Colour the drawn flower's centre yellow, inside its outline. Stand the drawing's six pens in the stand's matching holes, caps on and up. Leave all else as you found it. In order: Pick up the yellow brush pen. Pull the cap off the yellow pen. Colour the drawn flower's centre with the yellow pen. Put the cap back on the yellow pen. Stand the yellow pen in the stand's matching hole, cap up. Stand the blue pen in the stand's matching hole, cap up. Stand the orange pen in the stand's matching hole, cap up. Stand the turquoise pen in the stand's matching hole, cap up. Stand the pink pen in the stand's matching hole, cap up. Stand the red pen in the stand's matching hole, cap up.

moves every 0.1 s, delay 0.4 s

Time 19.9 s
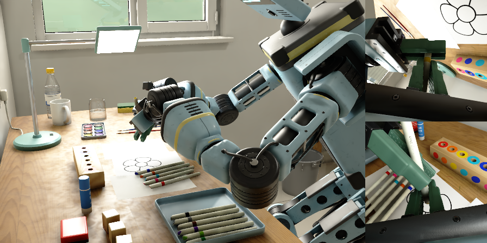C517 R467593515468550420405486529011e539595606 L468582519459553574437542435011e535581423

R500504503 L500492495
R500504503 L499492495
R500503502 L499494496
R500501501 L500497498
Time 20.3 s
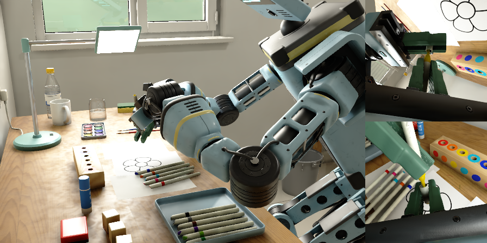C517 R468594516468551420405486529011e539595606 L467580518459553574436542435011e535580422

hold
hold
hold
R503504506503502497500 L499500499
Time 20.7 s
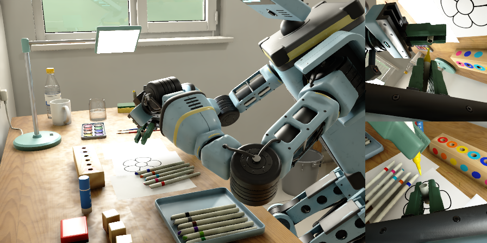C517 R468596517468550420405486529011e540596607 L467577516459553574437542435011e535578421

R506509512506505493500 L499500497
R510514519509508489500 L499500494
R512518522510509487500 L498501492
R510520518509508488500 L499505491498500502500
R506520510506505491500 L501510492495500505500
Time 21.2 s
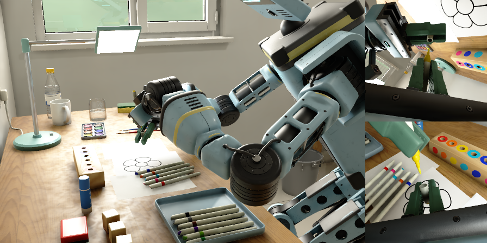C517 R468596518468552421406487530011e540596608 L467577516459553574436542435011e535578421

R502519503504503495500 L504516493492500508500
R499518499 L506520494490500510500
R499514497 L507522494489499511500
R500510498 L508522495488500511500
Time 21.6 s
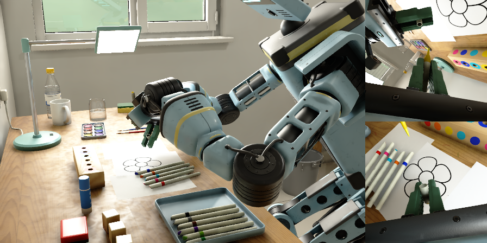C517 R472604526469567433408498540011e541596612 L467578513459554574436541435011e537578419

R500507499 L507522496489500511500
R500504500 L506521497490500509500
R500504500 L505520500493500506500
L504519503496500504500
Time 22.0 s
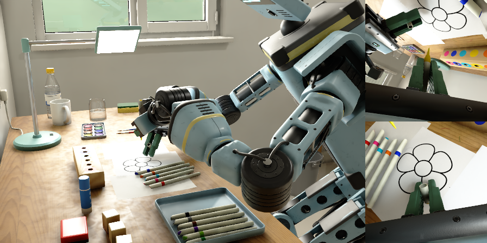C517 R473611526470571436410500543011e542597611 L469586510451557566432522430011e541579416

L503518506e502506502
L502516506e501505503
L501511504
L501507503
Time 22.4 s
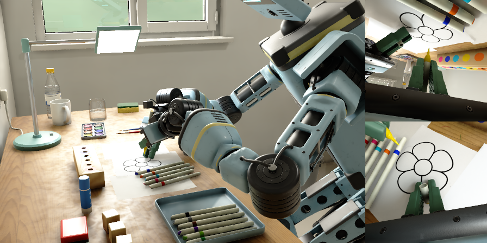C517 R473612526470570436410500543011e542598611 L471594509443559557430502428011e544582415

hold
hold
hold
hold
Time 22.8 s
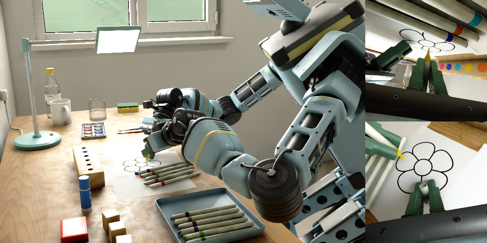C517 R473612526470571436410500543011e542598611 L473601511442559556430500428011e545584416

L499500500
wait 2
L496502504
L493503507
L491505510
L491505510
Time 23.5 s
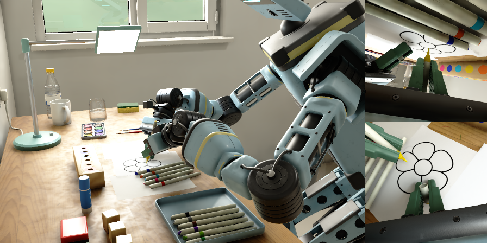C517 R473612526470570436410500543011e542598611 L473602512442559556430500428011e545585417

L492505509
L494504506
L496504503
L498504501
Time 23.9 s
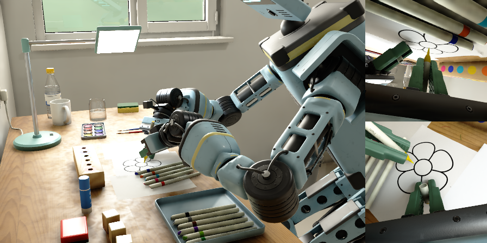C517 R473612526470571436410500543011e542598611 L470603514442559557430500428011e543586420

L499503499
L499503498
L499503497
L500503496
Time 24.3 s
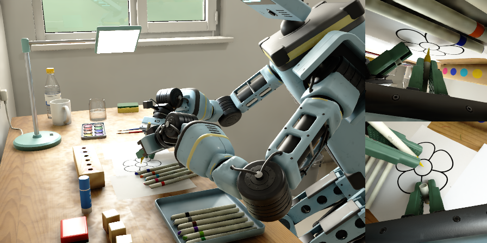C517 R473612526470570436410500543011e542598611 L467605517442559556430500428011e541588423

L501503497
L503503498
L503503500
L503503503
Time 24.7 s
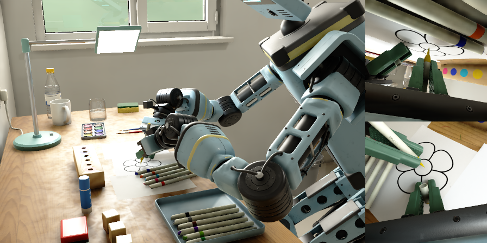C517 R473612526470570436410500543011e542598611 L467605517442558557430501428011e541588423

L501503504
L498503504
L496503503
L494503500
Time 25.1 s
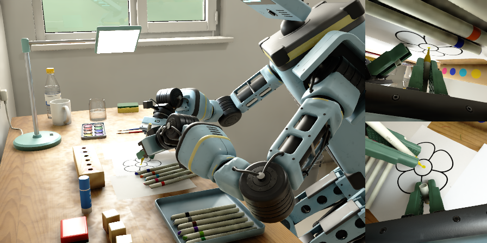C517 R473612526470570436410500543011e542598611 L468605516441558557431500428011e542588422

L495503496
L497503493
L501503493
L504503494
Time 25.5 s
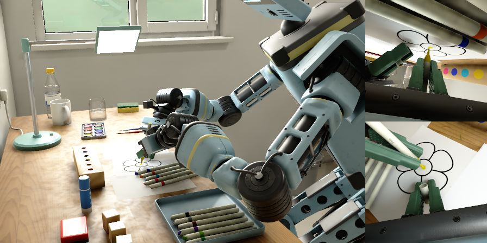C517 R473612526470570436410500543011e542598611 L468605518442558557430500428011e541588423

L507503498
L508503501
L506503506
L502503508
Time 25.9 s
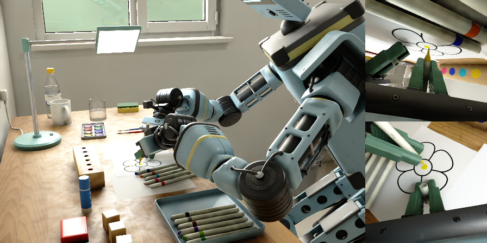C517 R473612526470570436410500543011e542598611 L467605516442558557430500428011e542588422

L497503508
L494503506
L492503502
L491503498
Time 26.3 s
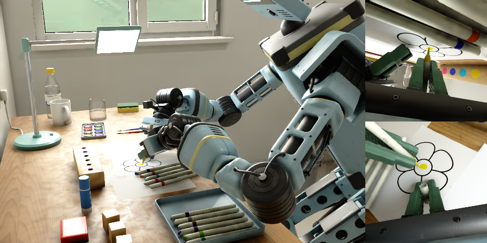C517 R473612526470571436410500543011e542598611 L469605516441558557431500428011e543588422

L492503495
L494503492499500500500
L498503490
L502503490
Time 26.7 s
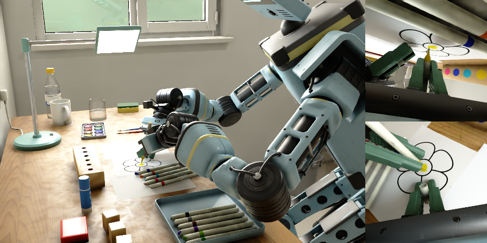C517 R473612526470570436410500543011e542598611 L468605519442558557430500428011e541589424

L506503492
L508503495
L509503498
L508503501
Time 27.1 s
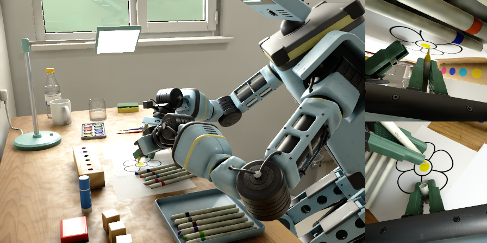C517 R473612526470570436410500543011e542598611 L465605516442558557430500428011e541588423

L506503502
hold
hold
hold
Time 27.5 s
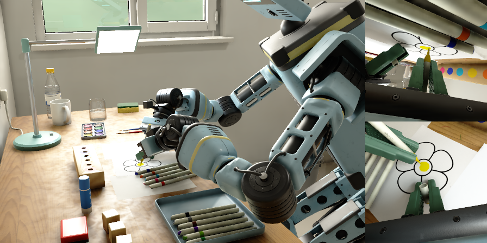C517 R473612526470570436410500543011e542598611 L468605514441558556430500428011e543588421

L503503504
L504503507
L503503509
L500503510
L496503509
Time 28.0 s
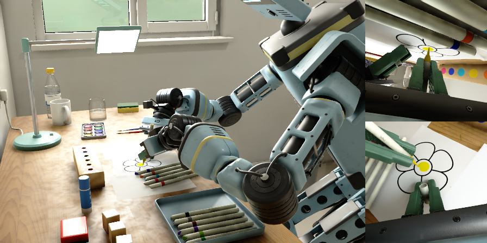C517 R473612526470571436410500543011e542598611 L469605515441558556430499428011e543588421

L493503507
L492503503
L491503500
L491503497
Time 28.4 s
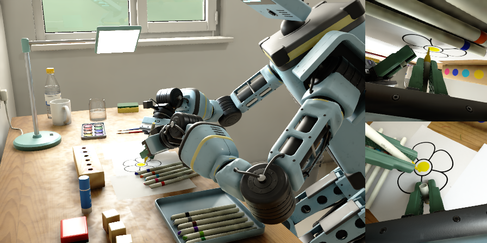C517 R473612526470571436410500543011e542598611 L470605518442558556430500428011e542589423

L491503494
L493503492
L496503490
L499503489
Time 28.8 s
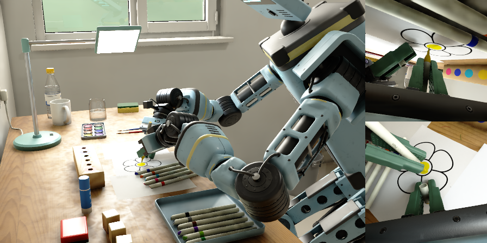C517 R473612526470570436410500543011e542598611 L467605520442558557430500428011e540589425

L501503490
L504503491e504495491
L507503493
L509503495
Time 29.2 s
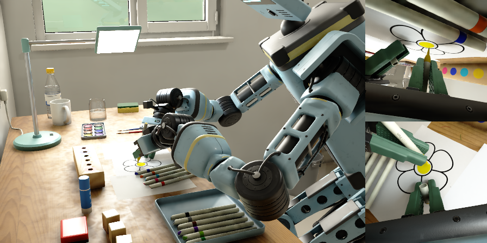C517 R473612526470570436410500543011e542598611 L465605517442558557430500428011e540588424

L510503498
L510503501
L509503503
L507503506
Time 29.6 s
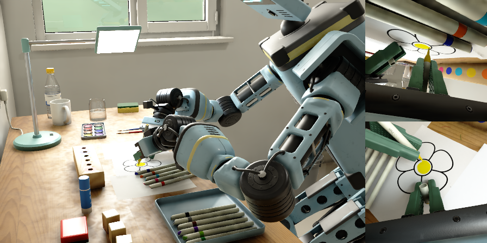C517 R473612526470570436410500543011e542598611 L466605514441558557430500428011e542587421

L506503508
L503503509
L501503510
L498503510
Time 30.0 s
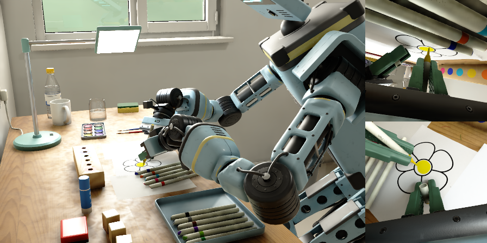C517 R473612526470571436410500543011e542598611 L470605514441558556430499428011e544587420

L495503509
L493503506
L491503504
L490503502
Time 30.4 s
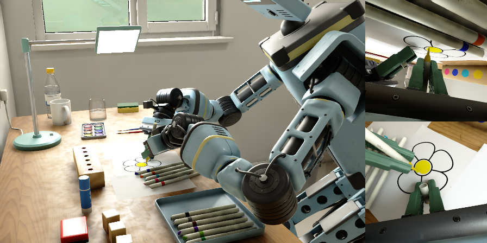C517 R473612526470571436410500543011e542598611 L472605517442558556430500428011e543589422

L490503499
L490503496
L491503494
L493503492
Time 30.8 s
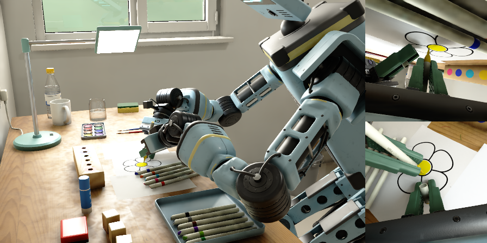C517 R473612526470570436410500543011e542598611 L469605520442558557430500428011e541590425

L495503490
L498503489
L501503489
L503503490
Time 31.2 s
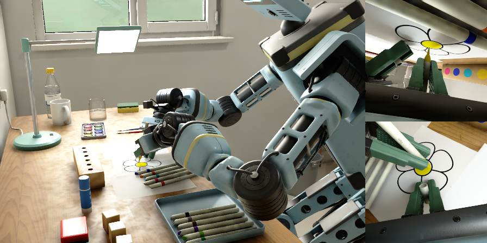C517 R473612526470570436410500543011e542598611 L465605519442558557430500429011e540589425

L505503492
L507503494
L509503496
L510503498
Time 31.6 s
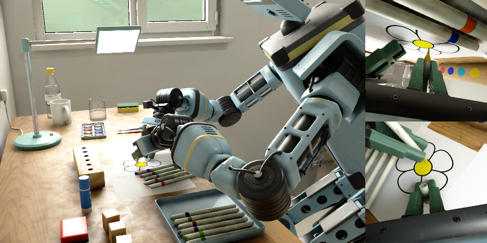C517 R473612526470570436410500543011e542598611 L465605515442558557430500428011e541587423

L510503501
L509503504
L508503506
L506503508
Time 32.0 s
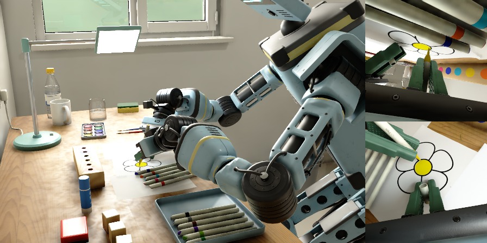C517 R473612526470570436410500543011e542598611 L467605513441558557430500428011e543587420

L504502508
L502500506
L500497501
L499491493
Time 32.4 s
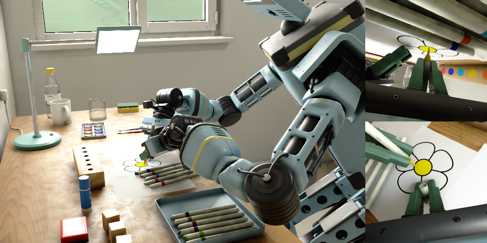C517 R473612526470571436410500543011e542598611 L471605514441558556430499428011e544588420

L499487486
L500488485e503486486
L500490486
L500495492
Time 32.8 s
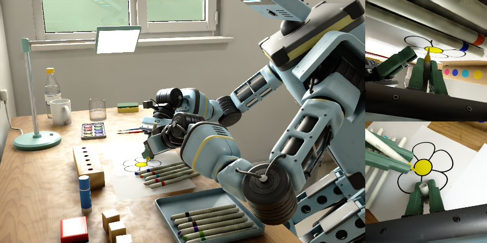C517 R473612526470570436410500543011e542598611 L472604517442559556430500428011e543589422

hold
L500500500
hold
hold
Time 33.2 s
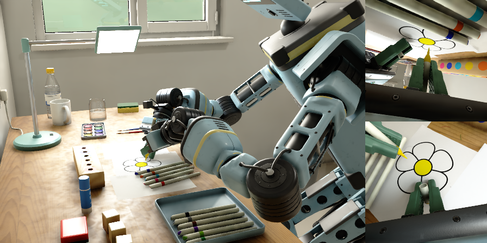C517 R473612526470571436410500543011e542598611 L472599511442559556430500428011e545584416

R500502500 L498496500502500498500
R500498500500500500500 L496489501504500496500
R499491499499499501500 L494480502507500492500
R498482497497497503500 L492473504510500490500
R496474494495495507500e497498498 L490467504512500489500
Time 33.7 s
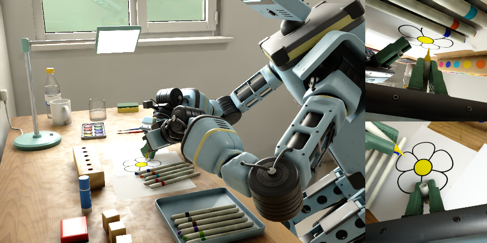C517 R473612526470571436410500543011e542598611 L472599510442559557430500428011e545583416

R494469492493493510500 L490466504513500488500
R493470490492493511500 L492468505512500488500
R492474488491493511500 L493473505510500490500
R494485486493495508500 L496483505507500493500
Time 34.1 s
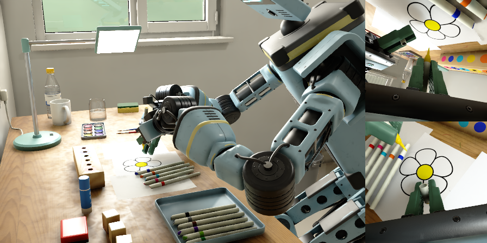C517 R472607525470568433408498540011e542597611 L469589511449558564431517429011e542580416

R495495487496497505500 L499492504504500497500
R496500490498498503500 L501499504502500499500
R497502493499499502500 L502502505
L503504505
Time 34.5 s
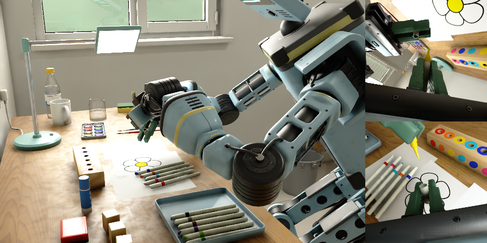C517 R469595521467554423406488531011e540596610 L466576513458554573436539434011e536577419

L503504504
L502503503
R500500500 L501502502
hold
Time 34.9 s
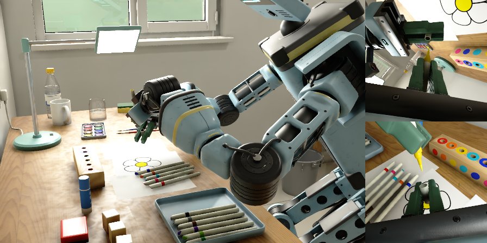C517 R468595517467551420406485529011e540596607 L466576515459553574437542435011e535577421

hold
hold
L500502502
L501505503
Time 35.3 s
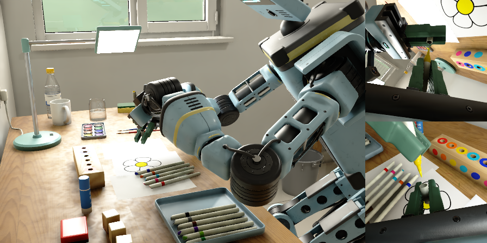C517 R468595517467551420406485530011e540596607 L467577516459553574436542435011e535578421

L501508505
L501509506
L500510506
L501511506
L501512506
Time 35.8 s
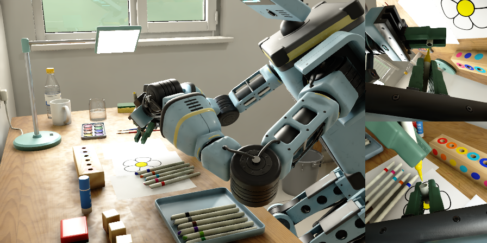C517 R468595517467551420406485530011e540596607 L467579517459553574437542435011e535579421

L501511507
L500511507
L501513508
L501513507
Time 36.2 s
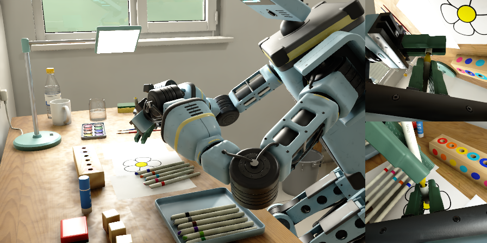C517 R468595517467551420406485530011e540596607 L468583520459553574437542435011e536581423

L502511506
L501504502e498497500
L501498498
L500494496499500499500
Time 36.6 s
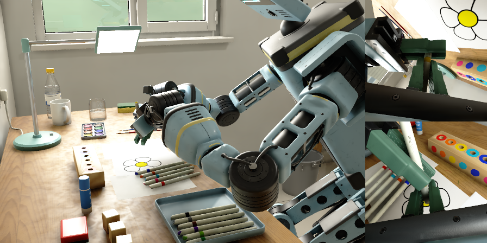C517 R467597518467552421406485530011e540596607 L467586522458552574436542435011e536583424

L500494496
L500495498
hold
hold
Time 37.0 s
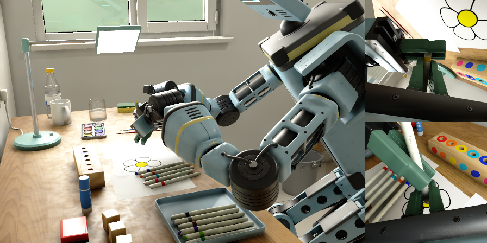C517 R467596517467551421406485530011e540596607 L468585521459553575437542435011e536582424

hold
R500502501500500500500 L500501500
L500502501500500500511
L500502501
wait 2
